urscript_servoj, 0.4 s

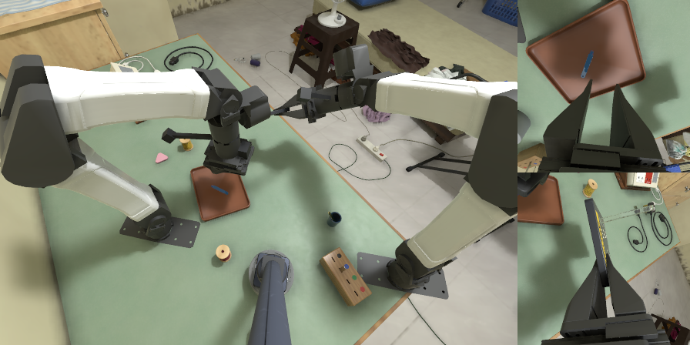R joints 31 10 110 15 50 93, 357 45 172, 13 83 -54, 65 34 68, 7. L joints 46 -10 122 68 90 -49, 222 182 85, 1 0 -100, 100 -9 1, 30. Camera -85 11 595, 51 10 -85, 19 -98 0
servoj([0.5392, 0.1681, 1.9280, 0.2634, 0.8677, 1.6302]) # right
rq_move(230) # right
servoj([0.8014, -0.1719, 2.1248, 1.1818, 1.5778, -0.8566]) # left
rq_move(153) # left

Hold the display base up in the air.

servoj([0.5535, 0.2074, 1.8694, 0.3223, 0.8508, 1.6476]) # right
rq_move(255) # right
servoj([0.9773, -0.1454, 2.2166, 1.1836, 1.6860, -0.8602]) # left
